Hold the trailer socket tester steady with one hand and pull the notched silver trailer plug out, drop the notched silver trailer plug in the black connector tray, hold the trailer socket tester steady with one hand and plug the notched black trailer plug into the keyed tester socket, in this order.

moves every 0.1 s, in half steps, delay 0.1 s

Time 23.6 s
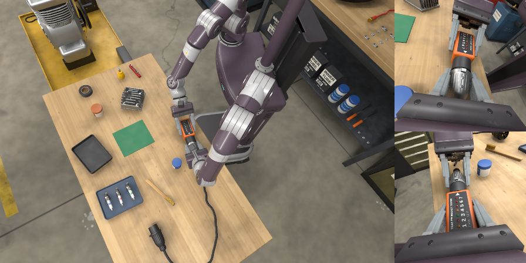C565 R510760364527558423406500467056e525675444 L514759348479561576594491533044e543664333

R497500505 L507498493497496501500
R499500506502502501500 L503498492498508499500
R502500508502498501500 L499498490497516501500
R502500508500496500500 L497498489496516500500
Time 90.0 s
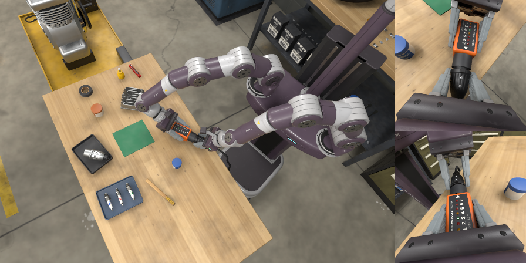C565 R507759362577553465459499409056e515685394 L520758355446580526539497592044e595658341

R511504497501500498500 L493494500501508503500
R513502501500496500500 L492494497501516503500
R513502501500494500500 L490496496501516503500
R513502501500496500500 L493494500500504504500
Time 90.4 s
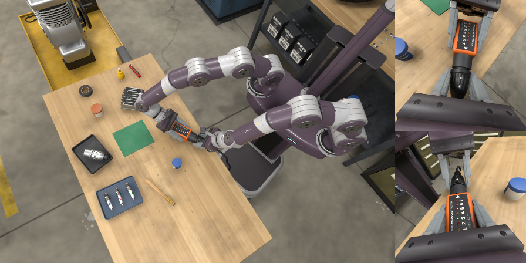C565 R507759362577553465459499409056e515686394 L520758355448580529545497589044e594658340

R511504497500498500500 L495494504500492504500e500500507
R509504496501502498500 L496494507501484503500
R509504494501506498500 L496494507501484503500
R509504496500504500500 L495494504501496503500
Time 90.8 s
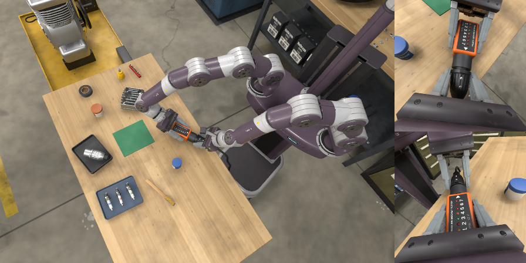C565 R507759362577553465459499409056e515686394 L520758355446580526540497592044e594658341

R511502497502500501500 L493494500501508503500
R512502500502496501500 L492494497501514503500
R512504503500492500500 L492494497501514503500
R512504500500494500500 L493494500501504503500
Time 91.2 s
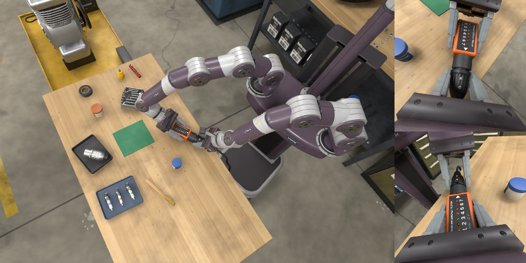C565 R507759362577553465459500409056e515685394 L520758355447580528544497590043e594658340

R510504499500498500500 L496494502501494503500
L496494502501492503500
hold
hold
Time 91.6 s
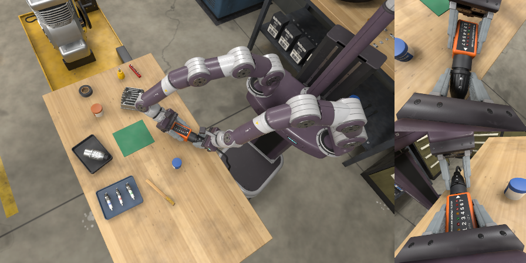C565 R507759362577553465459499409056e515686394 L520758355447580528543497590044e594658341

hold
hold
hold
hold
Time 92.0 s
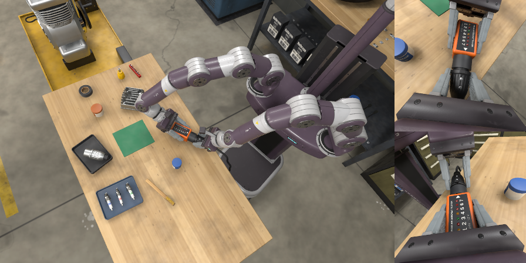C565 R507759362577553465459499409056e515686394 L520758355447580528543497590044e594658341

hold
hold
L497496501501498503514
L497496501501498503511
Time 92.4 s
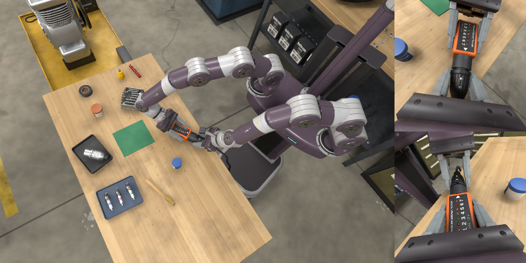C565 R507759362577553465459499409056e515686394 L520758355447580528543497590044e594658341

hold
hold
hold
hold
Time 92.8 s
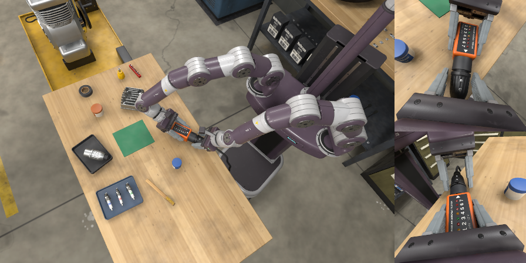C565 R507759362577553465459499409056e515685393 L519758355446580527542497591055e594658341

L506498499
L508498498502500501500
L508500498502500504500
L511500497504500505500
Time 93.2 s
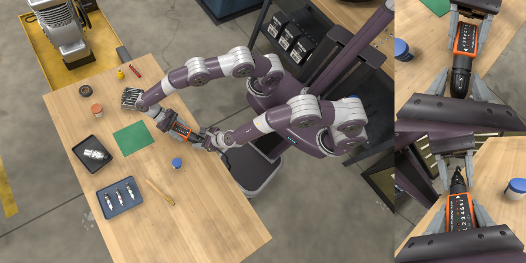C565 R507759362577553465459499409056e515685393 L520758355445579528542497591055e594658341

L515502498504498505500
L517502496504498505500
L517502496504500505500
L511500497503500502500
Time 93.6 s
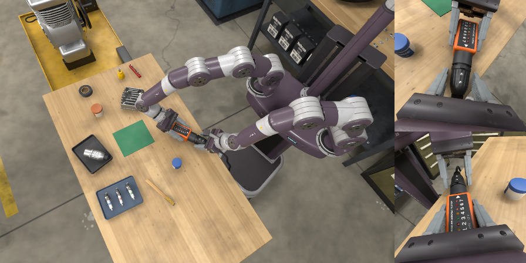C565 R507759362577553465459499409056e515685393 L522759354442576529541496591055e597659340

hold
hold
L504498500502500501500
hold
L503498499500500500460
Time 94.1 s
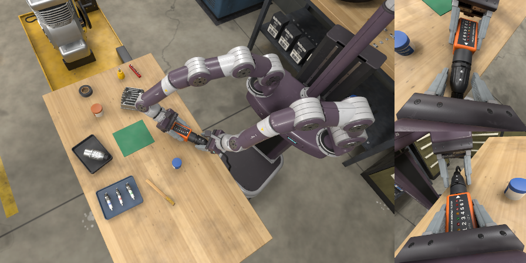C565 R507759362577553465459499409056e515685393 L523759354442575531541495591055e597659339

L502498501500500500460
L503498502500500500460
L502498501500500500490
L502498501500500500490
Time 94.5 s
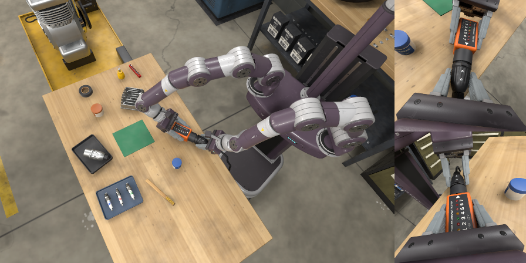C565 R507759362577553465460499409056e515685393 L523759354442575530541495591043e597659339

L502500501500500500490
hold
hold
hold
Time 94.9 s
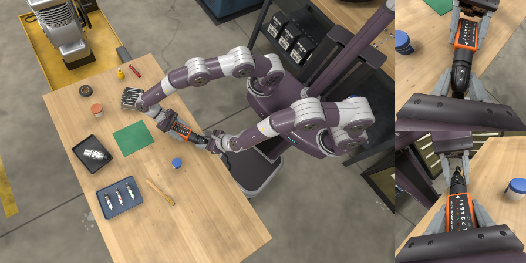C565 R508759362577553465460499409056e515685393 L523759354442576530541495591043e597659339

hold
R511502497 L499498502
L495500504
L492498505
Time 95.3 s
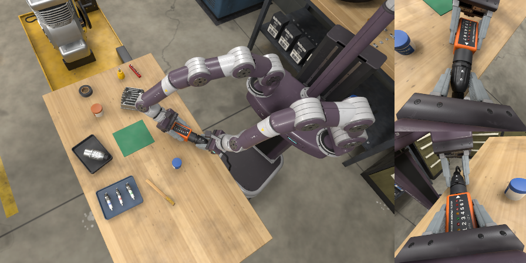C565 R508759362577553465460499409056e515685393 L523759354442576530541495591043e597659339

R512504496 L490498508
R510504495499504497500 L489498510501494503500
R510504492 L490498513501490503500
R510504495 L489498510501498503500
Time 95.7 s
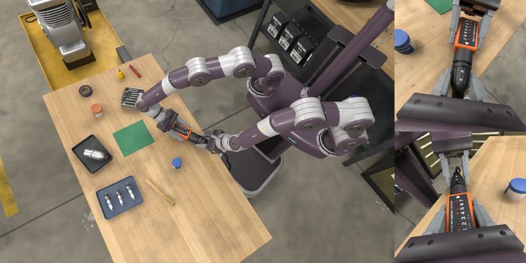C565 R508759362577554465459499409056e515685394 L523759354442576529539495592043e597659340

R512504496501500498500 L490498505501510503500
R514504500501496498500 L486498503502518504500
R514504500501494498500 L487498501501518503500
R514504500501496498500 L490498505501504503500
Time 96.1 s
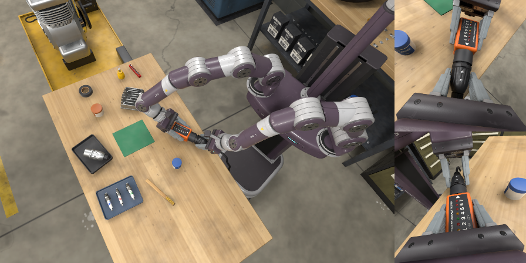C565 R507759362577553465459499409056e515685393 L522759354443576531542495590043e596659339

R514504497500500500500 L493498507501490503500
R510504495501504498500 L494498510501484503500
R511504493499506497500 L494498510501484503500
R510504495499504497500 L493498507502496501500
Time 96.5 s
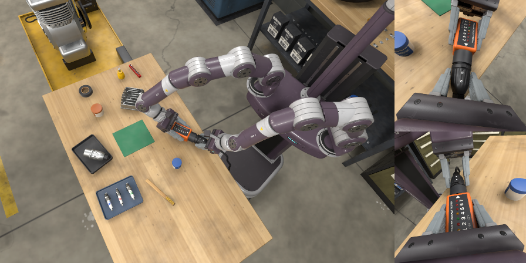C565 R507759362577554466460499408056e515685393 L522759355442576530540495591044e597660340

R512504496501500498500 L493498503502510501500
R514504500501496498500 L491498499502518501500
R513504501500494500500 L491498499502516501500
R514504500500496500500 L493498503501504503500
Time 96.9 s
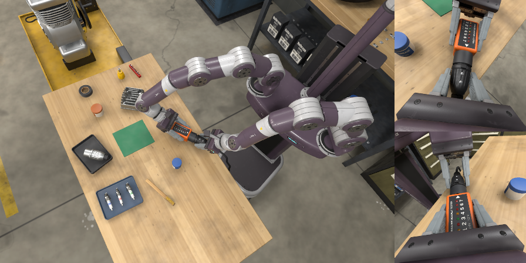C565 R507759362577554465459500409056e515685393 L522759354443576531542495590044e596660339

R512504496501500498500 L496498507501490503500
R510504495501504498500 L497496508499484502500
R510504492499506497500 L496496510499484502500
R510504495 L497496505501496503500
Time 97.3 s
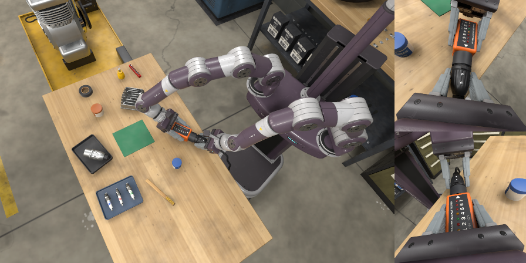C565 R508759362577554466460499408056e515685393 L522759355442576530540495591044e596660340

R511504497501502498500 L494498501501510503500
R513504499500498500500 L494498499501516503500
R513504501500494500500 L492498497502516501500
R512504500500496500500 L494496501499504502500
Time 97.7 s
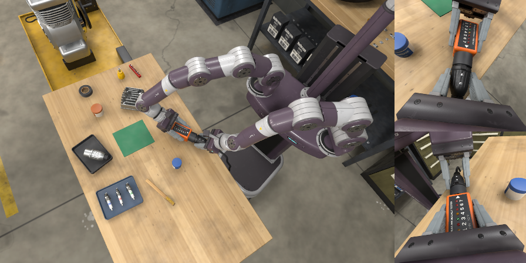C565 R508759362577553465459499409056e515685394 L521759355443576531542495590044e596660339

R511504497501498498500 L497496505499492502500
R510504495501502498500 L497496508499484502500
R509504494501506498500 L497496508499486502500
L497496505499496502500
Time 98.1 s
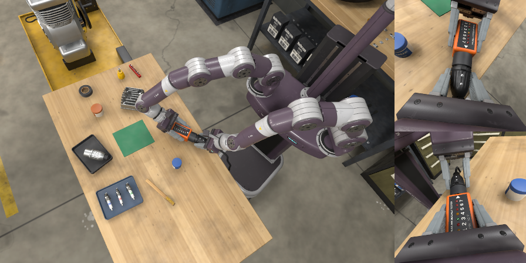C565 R508759362578553466460499408056e515685393 L521759355442576530540494592044e596660340

R511504497500502500500 L497496501501508503500
R512504500500498500500 L495496497501516503500
R512504500500494500500 L493496496501516503500
R512504500500496500500 L496496500501506503500
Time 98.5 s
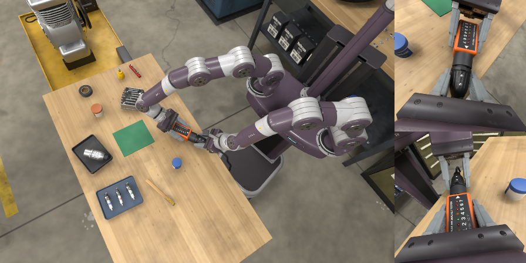C565 R508759362577553465459500409056e515685393 L521759355443576531542495591044e596660339

R509504496500500500500 L498496503501492503500
R508504495500502500500 L497496508499484502500
R507504493500506500500 L499496509499484502500
R508504495500504500500 L497496505501496503500
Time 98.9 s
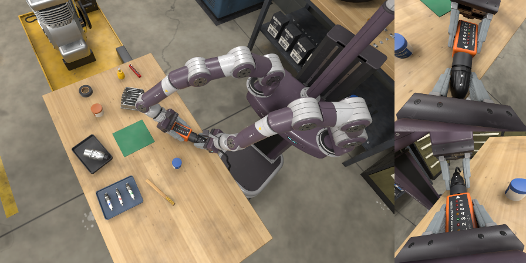C565 R508759362578553466460499408056e515685393 L521759355442576530540495592044e596660340

R508504498500502500500 L496496500501510503500
R510502499500498500500 L495496497501516503500
R511502502500494500500 L495496497501516503500
R512502500500496500500 L496496500499504502500
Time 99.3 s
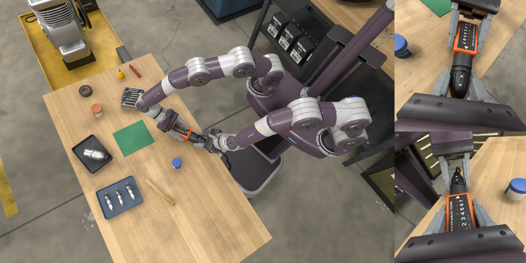C565 R508759362577553465459500409056e515685393 L520759355443576531542495590044e595660339

R508502498500500500500 L498496503499492502500
R508502495500502500500 L500496507499486502500
R506502494500506500500 L499496509499486502500
R508504495500504500500 L497496505501496503500
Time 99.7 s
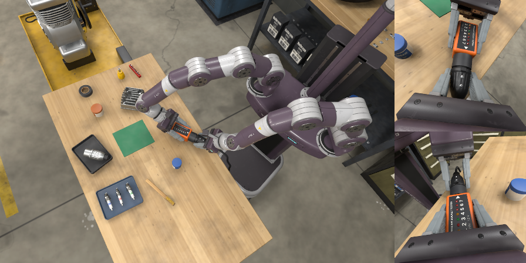C565 R508759362577553466460499408056e515685393 L521759356442576530540495591044e596660340

R508504498500502500500 L497496501501508503500
R509502501500498500500 L495496497501516503500
R511502502500494500500 L495496497501516503500
R509502501500496500500 L496496500499504502500
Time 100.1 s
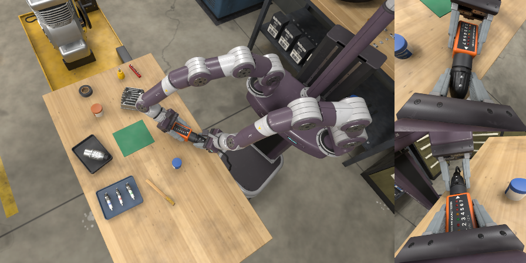C565 R508759362577553465459500409056e515685393 L520759355443576531542495590044e595660339

R508502498500498500500 L498496503499492502500
R508502495500502500500 L500496507499486502500
R506502494500506500500 L499496509499486502500
R508504495500504500500 L497496505501496503500
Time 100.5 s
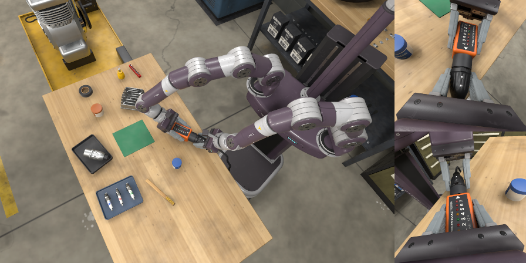C565 R508759362578553466460499408056e515685393 L520759356442576530540495591044e596660340

R508504498500502500500 L497496501502508501500
R509502501500498500500 L495496497502516501500
R511502502500494500500 L495496497501516503500
R509502501499496502500 L496496500501504503500
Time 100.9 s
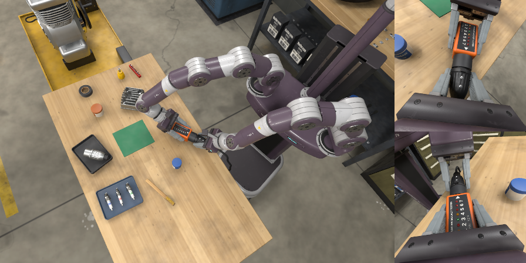C565 R508759362578553465459500409056e515685393 L520759355443576531543495590044e595660339

R508502498500498500500 L498496503499494502500
R508502498500500500500 L498496503499492502500
hold
hold
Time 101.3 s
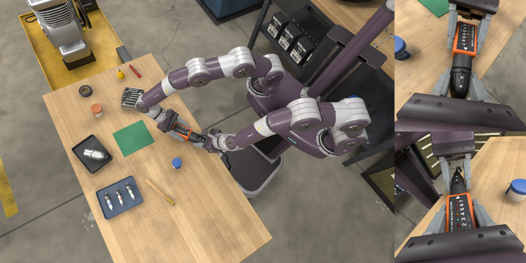C565 R508759362578553466460500408056e515685393 L520759356443576531543495590044e595660340

hold
hold
hold
hold
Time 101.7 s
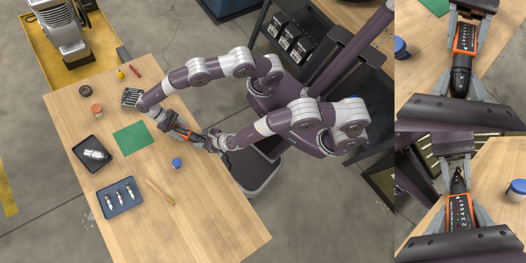C565 R508759362578553466460500408056e515685393 L520759356443576531543495590044e595660340

hold
L499496502501498503515
L499496502501498503509
L503500499500498500500
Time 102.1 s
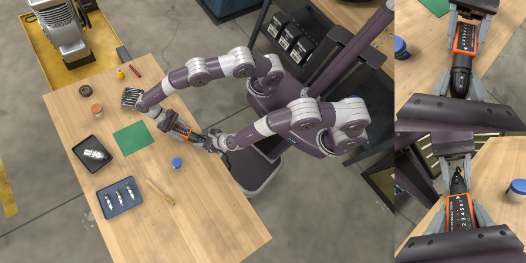C565 R508759362578553466460500408056e515685393 L520759356442575531542495590058e595660340

hold
L506498499
L508498498
L512498496501500503500
